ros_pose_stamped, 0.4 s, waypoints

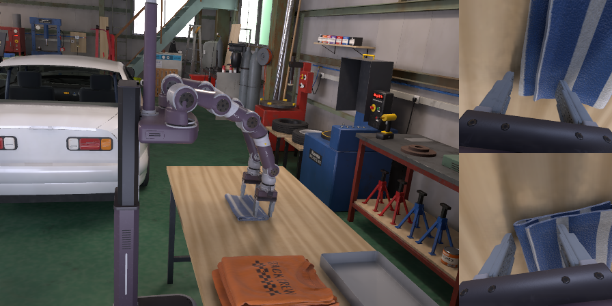R 480 -97 843, -8 1 -100, -100 -2 8, 66. L 478 133 844, -9 -1 -100, -100 -1 9, 66. Base. Camera -152 -1874 1654, 24 93 -27, 97 -22 7
right_pose: {position: {x: 0.4797, y: -0.0967, z: 0.8433}, orientation: {x: 0.712, y: -0.701, z: -0.032, w: 0.027}}
right_gripper: {position: 0.0655}
left_pose: {position: {x: 0.4777, y: 0.1331, z: 0.8440}, orientation: {x: 0.710, y: -0.702, z: -0.030, w: 0.033}}
left_gripper: {position: 0.0655}
base: {forward: 0.0000, left: 0.0000, turn_left: 0.000}

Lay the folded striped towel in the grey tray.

right_pose: {position: {x: 0.4793, y: -0.0970, z: 0.8392}, orientation: {x: 0.712, y: -0.701, z: -0.032, w: 0.027}}
left_pose: {position: {x: 0.4774, y: 0.1331, z: 0.8398}, orientation: {x: 0.710, y: -0.702, z: -0.030, w: 0.033}}
base: {forward: 0.0001, left: 0.0000, turn_left: 0.000}
